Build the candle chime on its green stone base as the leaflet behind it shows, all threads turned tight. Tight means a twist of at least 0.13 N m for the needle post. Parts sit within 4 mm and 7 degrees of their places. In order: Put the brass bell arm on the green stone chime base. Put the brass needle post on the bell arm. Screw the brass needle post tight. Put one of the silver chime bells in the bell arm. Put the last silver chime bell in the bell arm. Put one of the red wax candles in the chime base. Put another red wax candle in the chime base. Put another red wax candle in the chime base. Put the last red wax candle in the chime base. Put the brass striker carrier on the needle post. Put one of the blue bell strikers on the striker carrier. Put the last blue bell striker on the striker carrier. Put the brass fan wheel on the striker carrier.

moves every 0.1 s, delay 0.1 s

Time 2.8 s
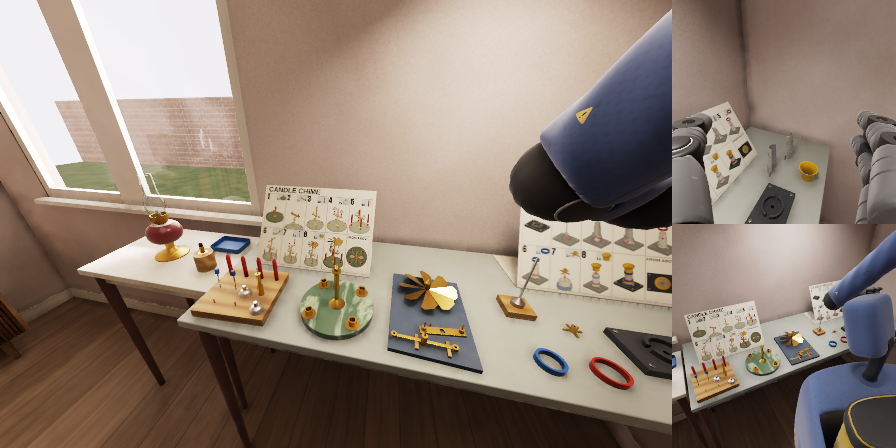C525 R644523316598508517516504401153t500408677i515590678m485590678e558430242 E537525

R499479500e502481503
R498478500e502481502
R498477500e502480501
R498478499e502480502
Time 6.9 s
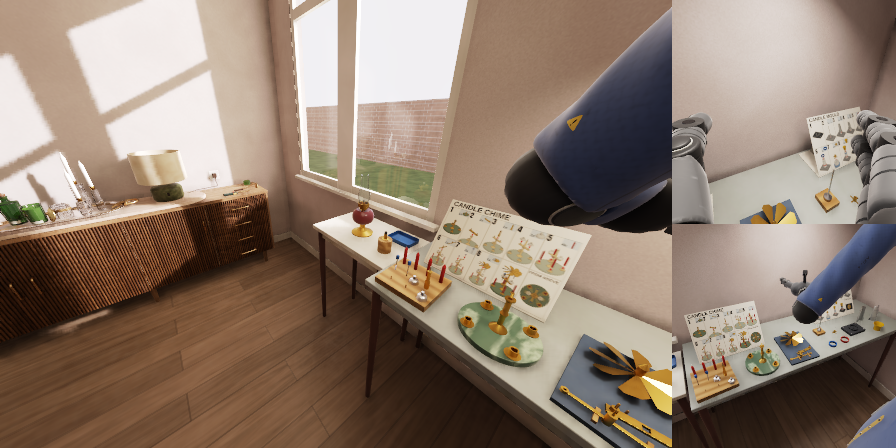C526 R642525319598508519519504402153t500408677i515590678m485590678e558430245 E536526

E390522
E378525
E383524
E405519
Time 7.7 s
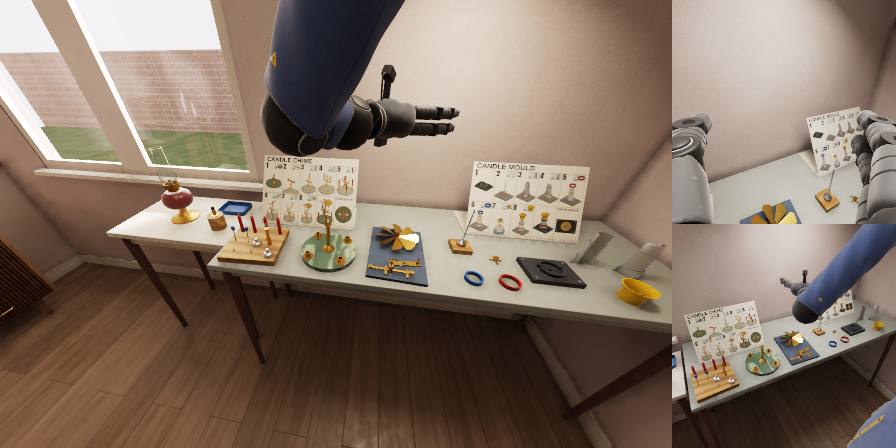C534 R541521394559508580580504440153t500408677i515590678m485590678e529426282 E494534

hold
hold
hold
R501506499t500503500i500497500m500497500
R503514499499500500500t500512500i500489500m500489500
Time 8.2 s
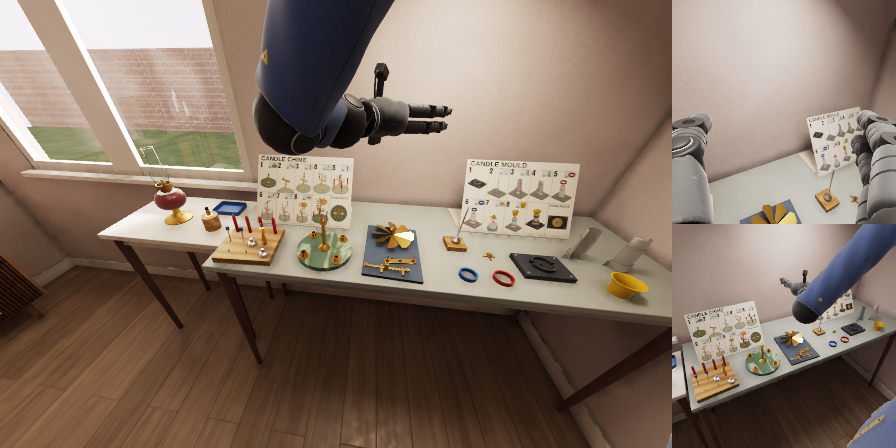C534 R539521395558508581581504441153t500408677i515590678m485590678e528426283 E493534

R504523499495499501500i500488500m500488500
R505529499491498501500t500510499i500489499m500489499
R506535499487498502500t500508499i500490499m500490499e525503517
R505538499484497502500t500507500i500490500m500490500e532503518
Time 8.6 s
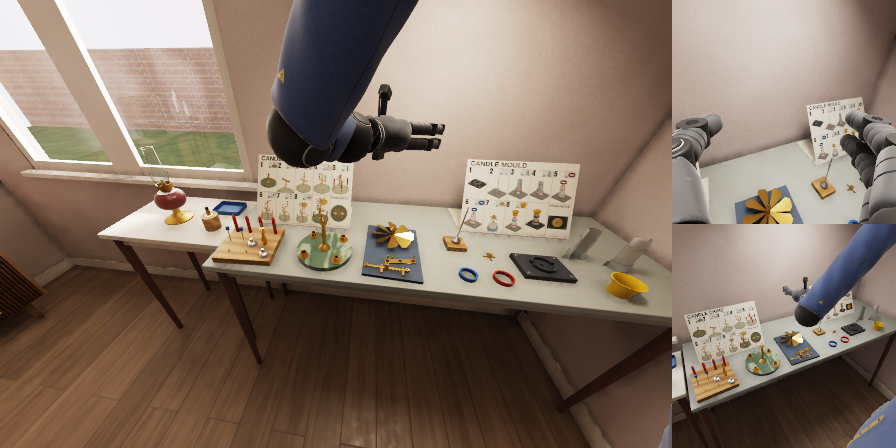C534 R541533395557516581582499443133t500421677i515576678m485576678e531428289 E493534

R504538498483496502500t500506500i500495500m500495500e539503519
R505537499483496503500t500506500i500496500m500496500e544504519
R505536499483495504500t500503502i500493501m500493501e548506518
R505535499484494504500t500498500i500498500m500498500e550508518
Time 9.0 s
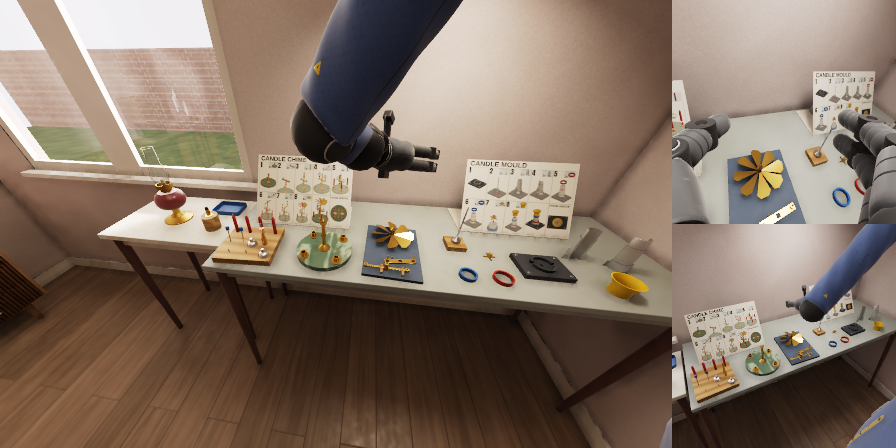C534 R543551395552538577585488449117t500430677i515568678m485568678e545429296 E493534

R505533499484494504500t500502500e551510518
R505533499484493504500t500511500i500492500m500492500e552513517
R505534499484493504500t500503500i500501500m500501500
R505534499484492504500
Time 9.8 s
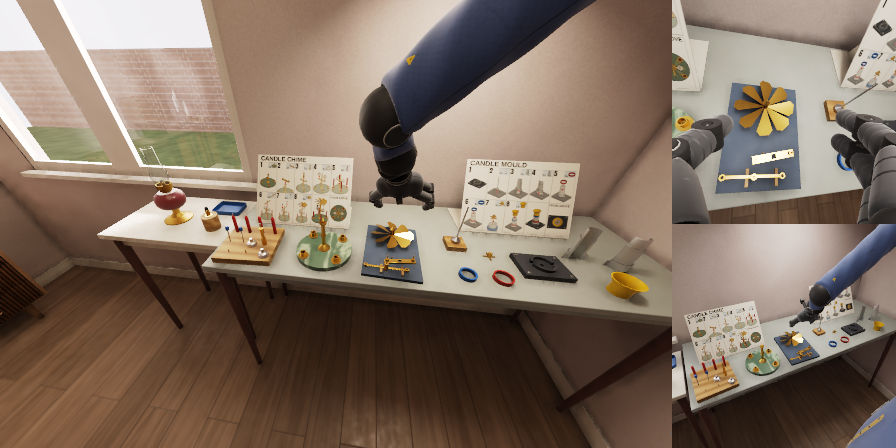C534 R547583395530575559595481476113t500432677i515566678m485566678e586441310 E493534

R506537500487490506500e559539519
R506538500487490506500e557541517
R506539499487490506500e557547518
R505539499488490507500e561558519
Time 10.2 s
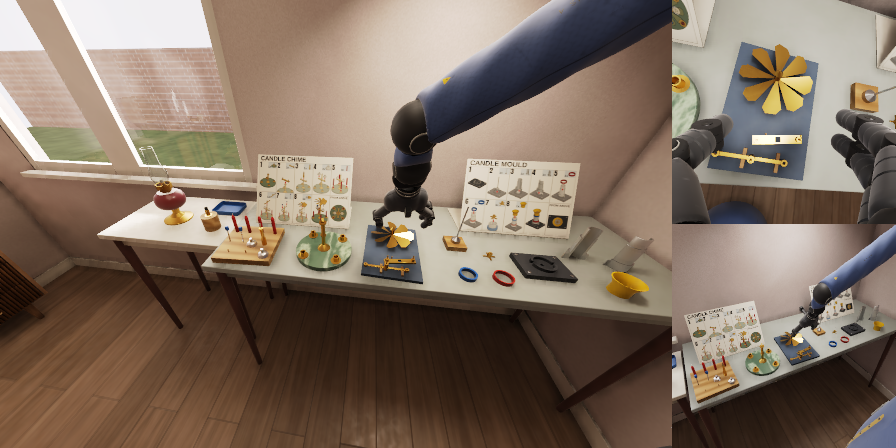C534 R549601395515587546599486495113t500432677i515567678m485567678e609456318 E493534

R506536499490492506500e560564518
R505532499492493505500e552563516
R503524499496496503500e537552512
R502517498499499501500e524538509
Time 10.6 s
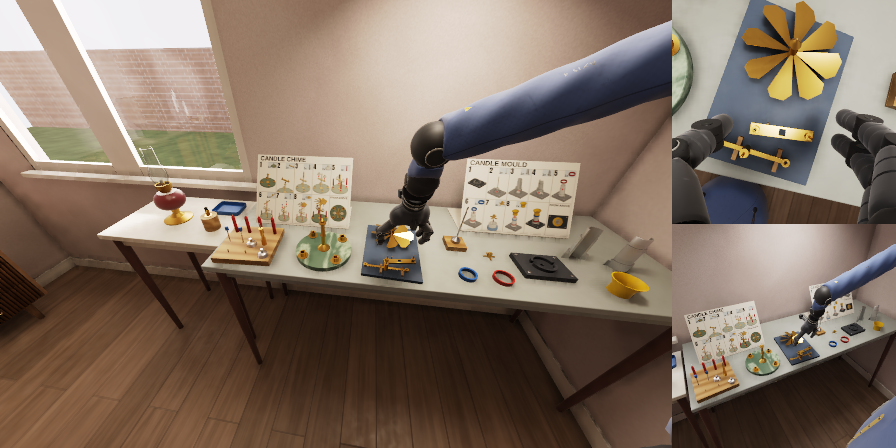C534 R551617394503594534600494508113t500432677i515567678m485567678e631481325 E493534

R500508498e515521504
R499501498500500500500
R499498499
hold
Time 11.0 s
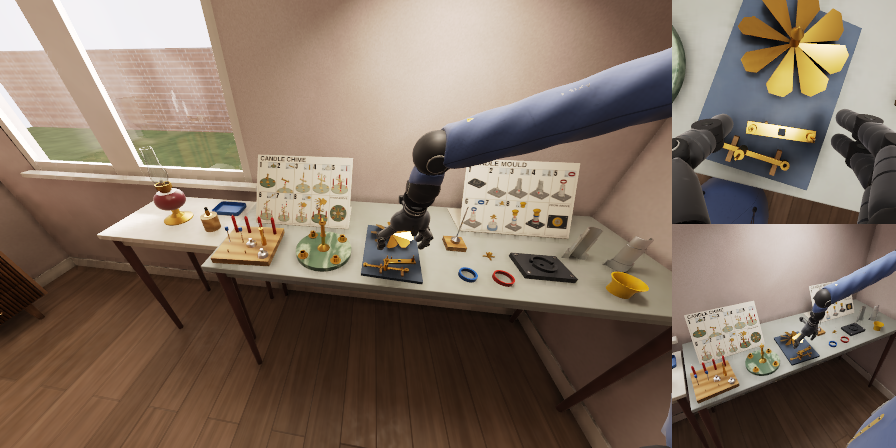C534 R551620394503594534600494508113t500432677i515567678m485567678e637490328 E493534

hold
hold
R498498498
R497497498
hold
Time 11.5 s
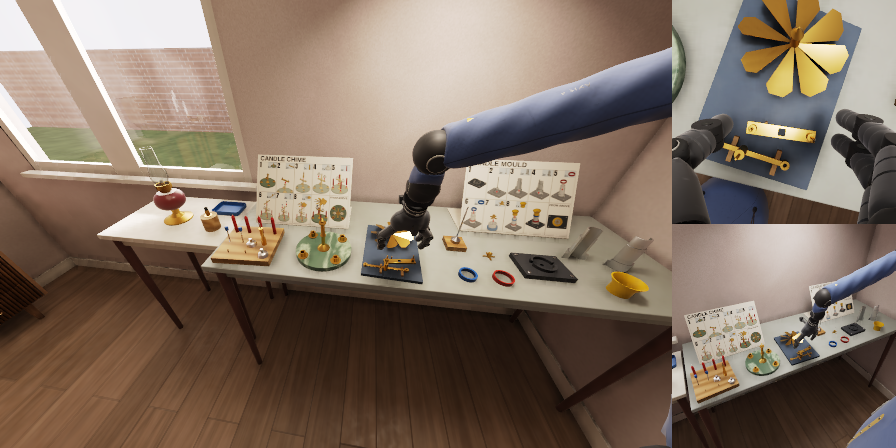C534 R551620394502594534600494508113t500432677i515567678m485567678e637490328 E493534

hold
hold
R500504498e507511502
R500511496500499500500e510520505
R501516495e514527506
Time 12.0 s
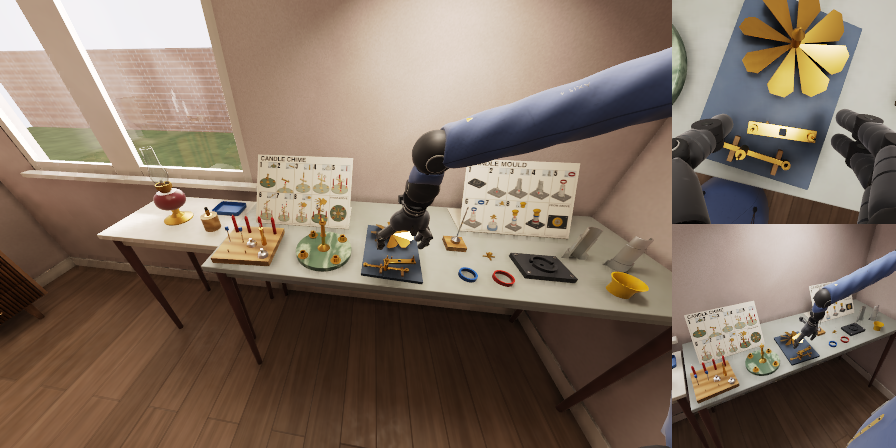C534 R551620394502594534600494508113t500432677i515567678m485567678e637491329 E493534

R501517494500499500500e516532506
R500516495e512529506
R499514497e508523506
R498511498e507520505
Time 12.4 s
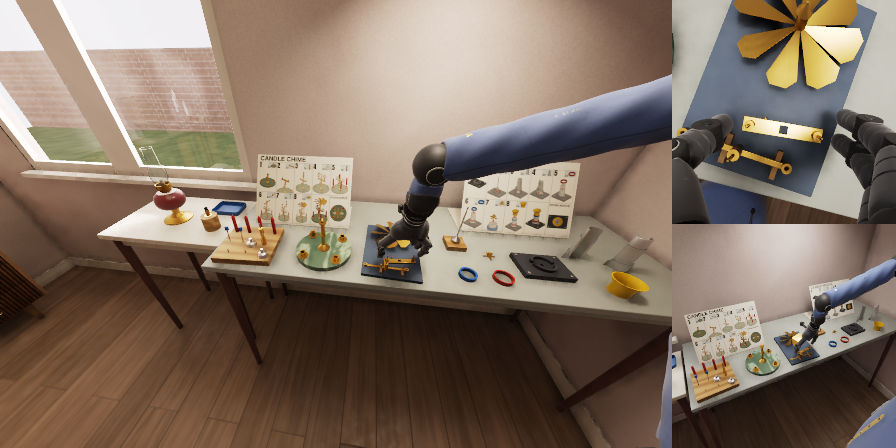C534 R552628392502594534599495510113t500432677i515567678m485567678e641502331 E493534

R499509498e507519504
R500505499
hold
hold
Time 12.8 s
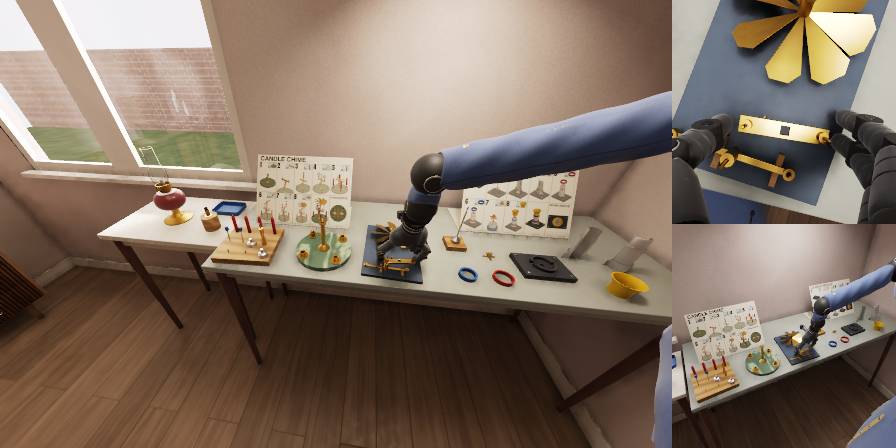C534 R552632392502594534599494510113t500432677i515567678m485567678e643509334 E493534

hold
Rt500512500i500493500m500493500
Rt500515500i500489500m500489500
Ri500489500m500489500
Rt500498500i500489500m500501500
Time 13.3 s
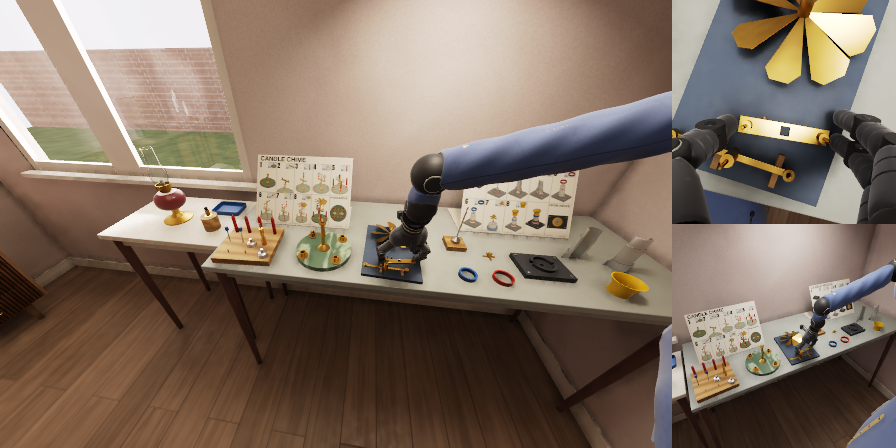C534 R552632392502594534599495510099t500441677i515561678m485562678e643509334 E493534

Rt500493500i500489500
Rt500494500i500501500m500499500
Rt500504500i500498500m500493500
Rt500513500i500494499m500487500
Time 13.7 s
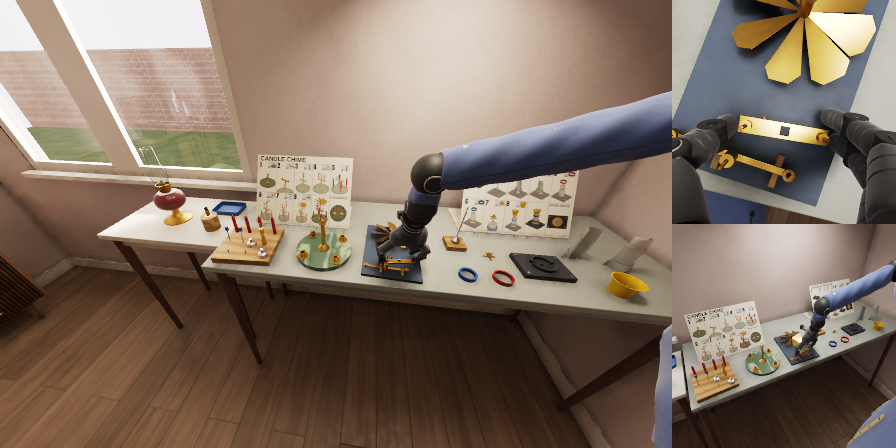C534 R552632392502594534599495510098t500436677i515550678m485562678e643509334 E493534

Rt500517500i500489499m500485500
hold
Rt500515499i500493499m500484499
Rt500515499i500495499m500483499
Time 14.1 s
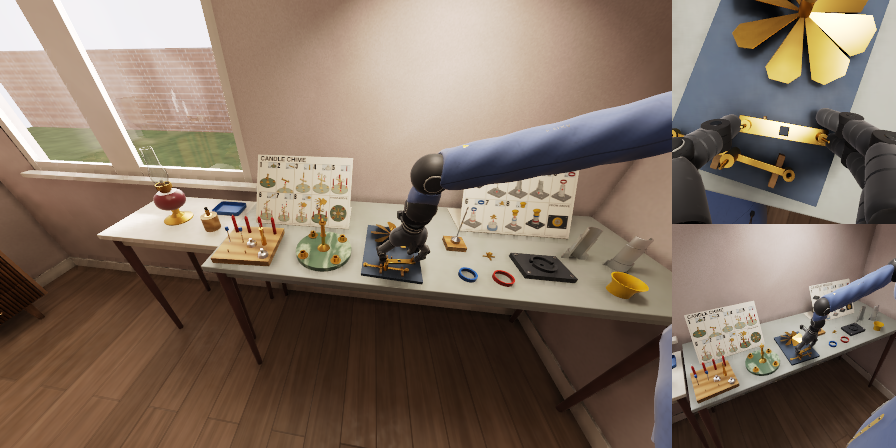C534 R552632392502594534599495510088t500442677i515543678m485560678e643509334 E493534

Rt500516499i500496500m500481499
Rt500514499i500497500
hold
R499496499
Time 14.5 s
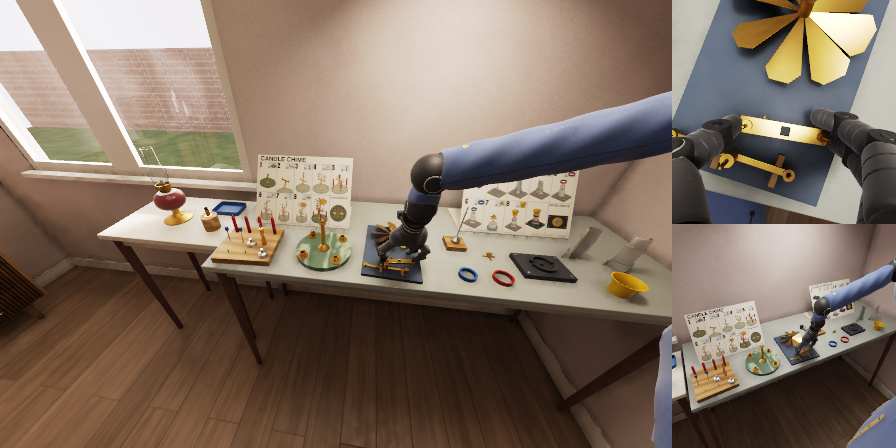C534 R552632392502594534599495510084t500443677i515538677m485561678e643509334 E493534

R499492499
R499488499
R499485499
R496480500
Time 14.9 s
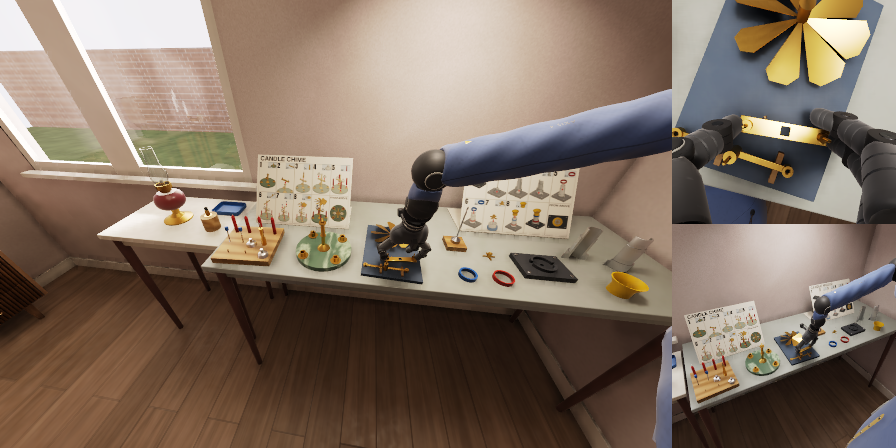C534 R552629392502594534599495510084t500443677i515537677m485561678e643508333 E493534

R491476501
R483473503500501500500e487484503
R473471506500502500500e477479509
R465470508500503500500e468479514
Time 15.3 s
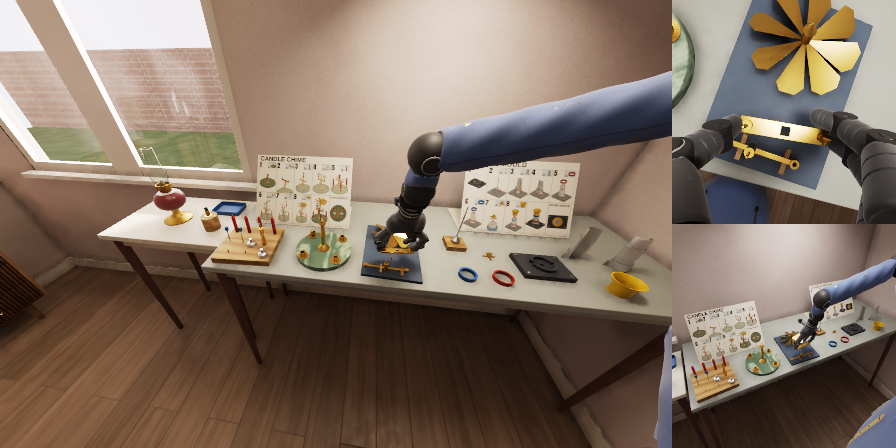C534 R547619394502594534599495509084t500443677i515537677m485561678e640502332 E493534

R460469510500504500500e463478516
R458470510500504500500e461479516
R456471510500503500500e459480515
R456474510500503500500e458482514
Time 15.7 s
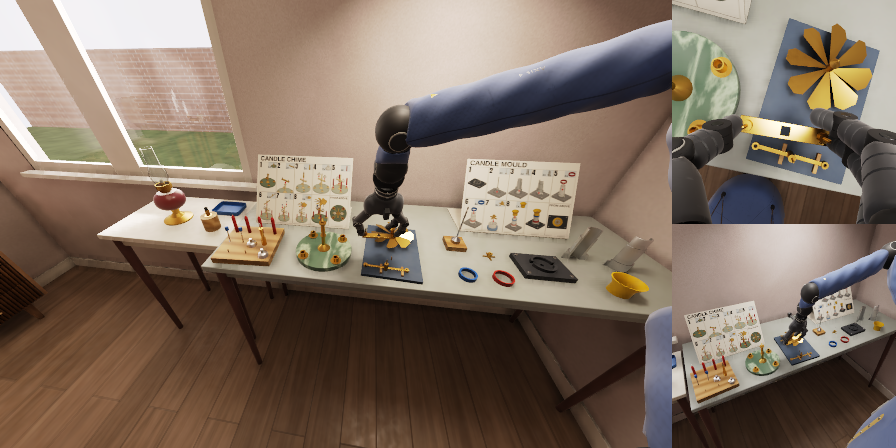C534 R530607398504594534600495503084t500443677i515537677m485561678e625491339 E493534

R455474510500504500500e457483514
R455476510500504500500e456486514
R454478511501504500500e455485511
R454481511501504500500e449475503
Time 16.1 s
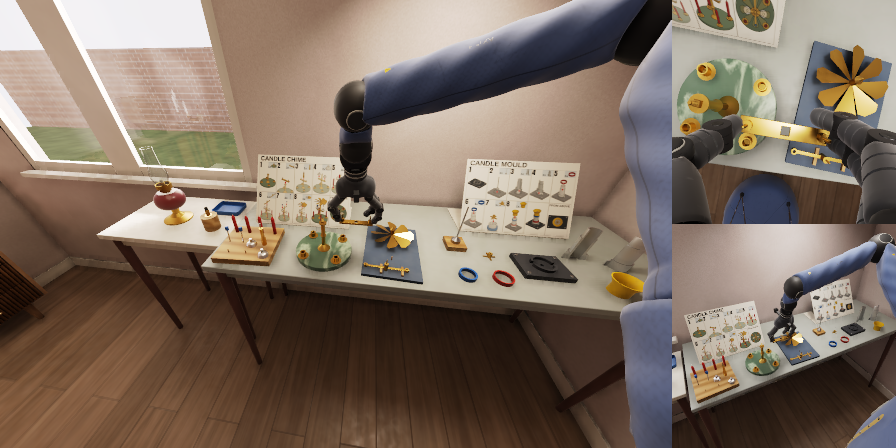C534 R511597403506594533600495497084t500443677i515537677m485561678e605483345 E493534

R454482511501503500500e449477502
R458486509501502500500e457489506
R464493508500502501500e466500509
R472499507e474504508
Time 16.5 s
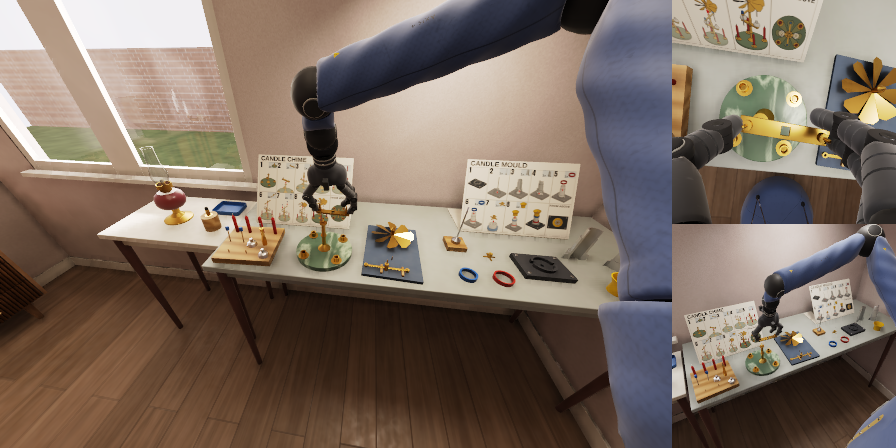C534 R493591408508594533600494492084t500443677i515537677m485561678e583474347 E493534

R480503504
R488503501501500500500
R495501499
hold
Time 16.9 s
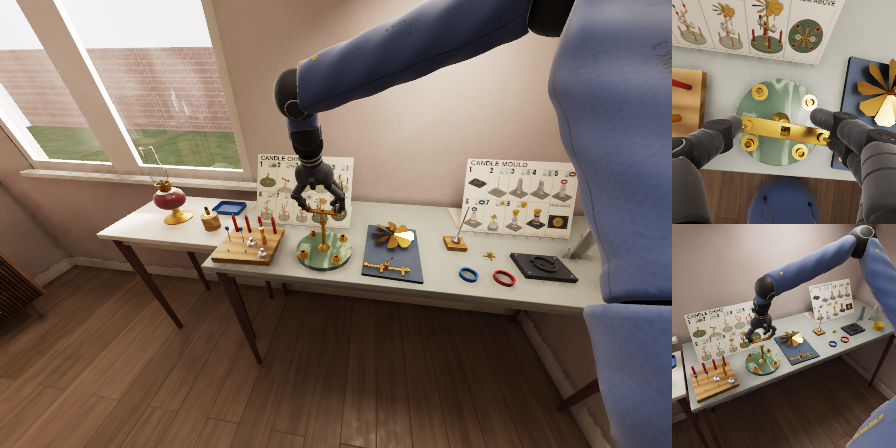C535 R485592410508594533599494491084t500443677i515537677m485561678e574475349 E493534

hold
hold
R499500499
R499502499
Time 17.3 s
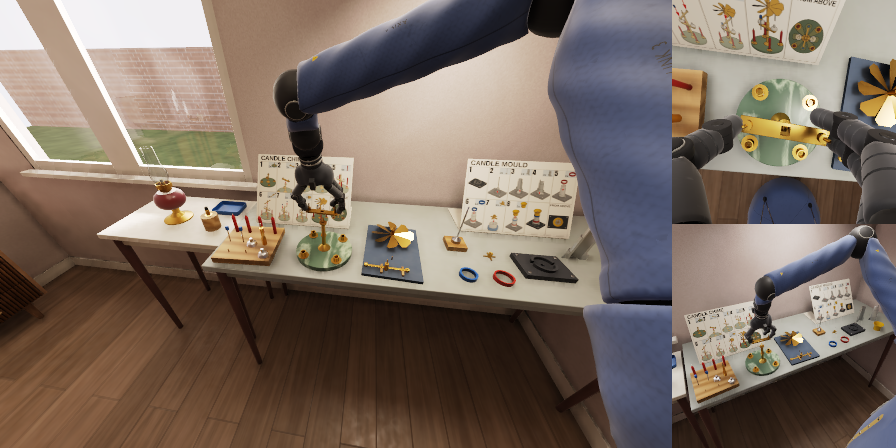C534 R485592410508594533599495492084t500443677i515537677m485561678e574475350 E493534

R500503499
R501504498
R501504498
R500504498501499500500
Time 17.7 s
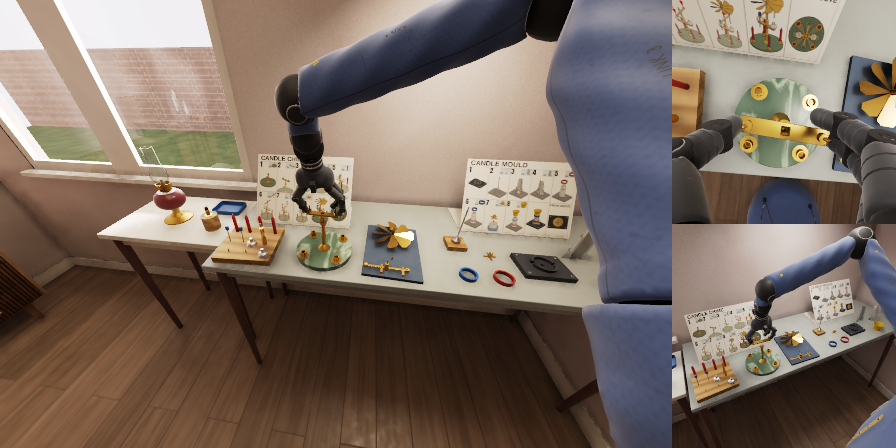C534 R486594410508594533600495492084t500443677i515537677m485561678e574476350 E493534

R499504498
R499504499
R499504499
R499504499
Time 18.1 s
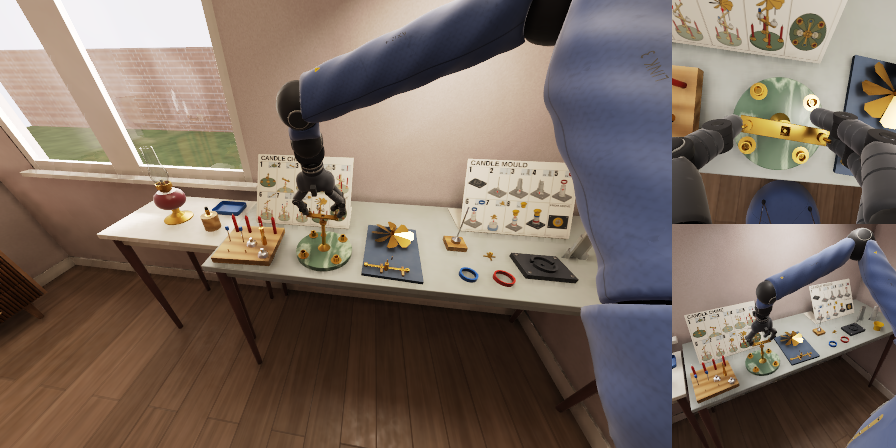C534 R486597410508594534600495492084t500443677i515537677m485561678e574477351 E493534

R499504499
R499503498
R499503498
R499504499
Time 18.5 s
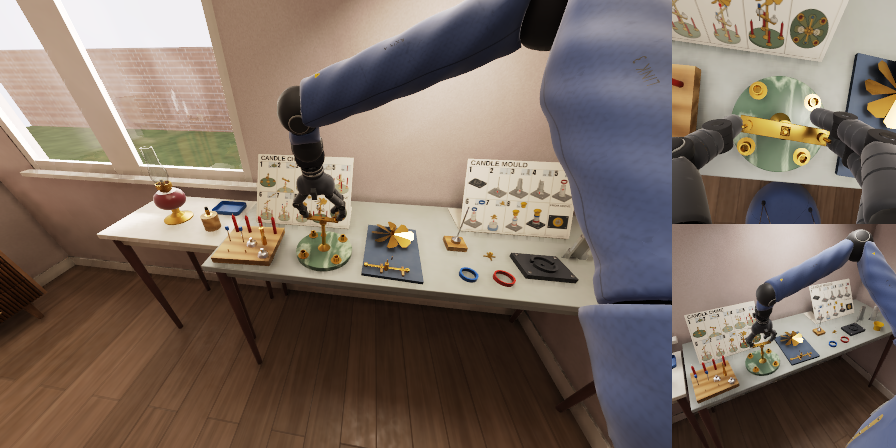C534 R486599410508594534600495492084t500443677i515537677m485561678e574478352 E493534

R499504499
R499503499
R499502499
hold
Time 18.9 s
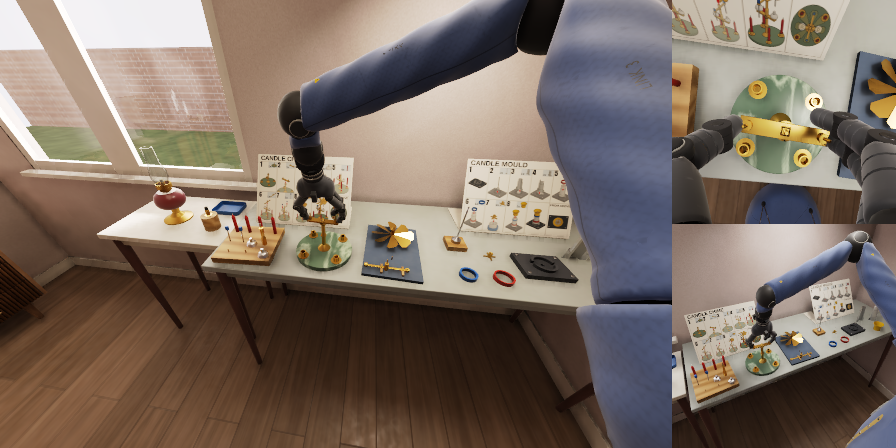C534 R486601410508594534600495492084t500443677i515537677m485561678e574480353 E493534

hold
Rt500511500m500484500
Rt500504500m500494500
Rt500499500i500501500m500501500
Rt500498500i500502500m500502500
Rt500497500i500504500m500503500
Rt500496500i500505500m500504500
Rt500489500i500519501m500510500
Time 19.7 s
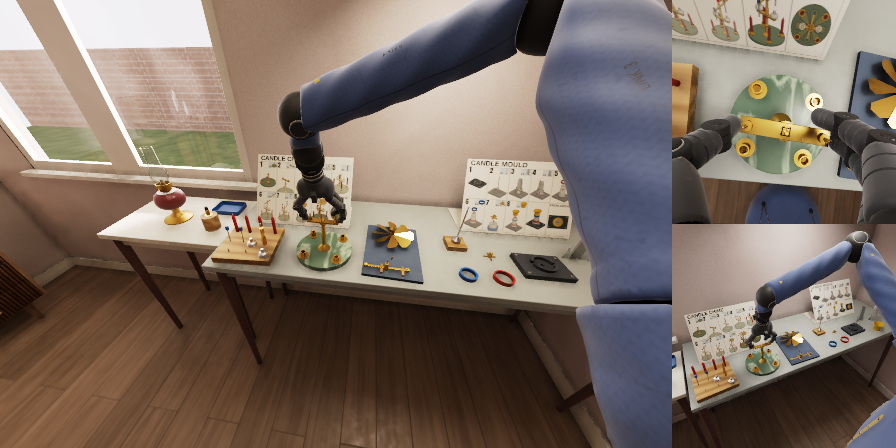C534 R486601410508594534600495492088t500441677i515539677m485563678e574480353 E493534

Rt500488500i500527501m500510500
Rt500493500m500505500
Rt500499500m500499500
Rm500495500
